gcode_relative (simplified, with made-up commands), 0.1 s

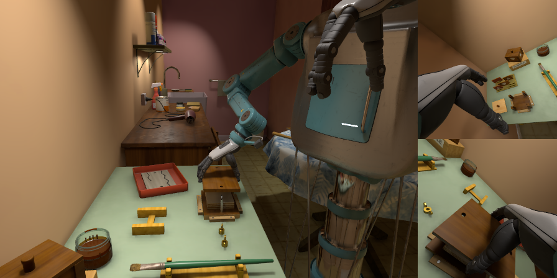R 341 -243 901, 1 0 -100, 92 -40 1, 96, tips 15 -14 122, 21 112 120, 4 110 124. L 444 247 1254, 0 0 -100, -100 0 0, 96, tips 15 12 123, 21 -106 124, 4 -106 125. Base. Camera 766 469 1279, -46 -85 -28, -88 47 1

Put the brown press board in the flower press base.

T1 G91 G1 X-0.5 Y0.0 Z-3.8 A0.0 B0.0 C0.0 S94.7
